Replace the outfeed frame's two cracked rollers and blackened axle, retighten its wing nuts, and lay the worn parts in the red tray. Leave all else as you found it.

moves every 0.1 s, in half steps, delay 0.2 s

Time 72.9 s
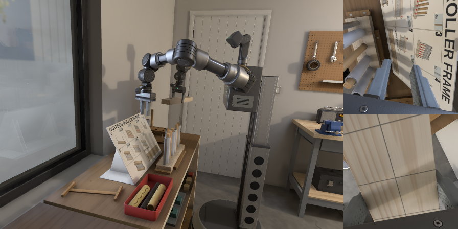C513 R524570690500600500422500563085e574478725 L462568538500600500422500563030e506483504

B500500416
B500500417
B500500418
B500500420
B500500423
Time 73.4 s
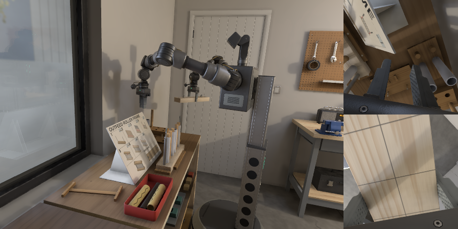C513 R560570716500600500445500583085e619478735 L455568590500600500445500583030e486483544

B500500429
B500500433
B500500441
R498494497 L498500497 B500500448
L497500495 B500500455
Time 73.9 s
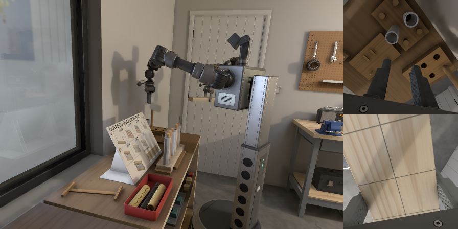C513 R597570729500600500469500595085e657478732 L462567636500600500469500595030e480483582

B500500463
L499500496 B500500472
R496496498 B500500481
L499500496 B500500489
L498500494
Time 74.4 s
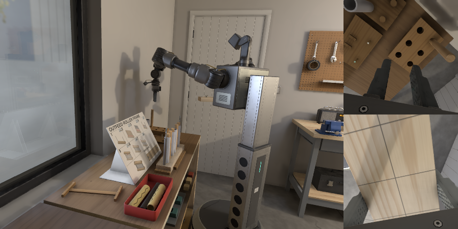C513 R617570732500600500483500598085e675478727 L470568658500600500483500599030e480483600

hold
hold
hold
hold
L499504506500492500516
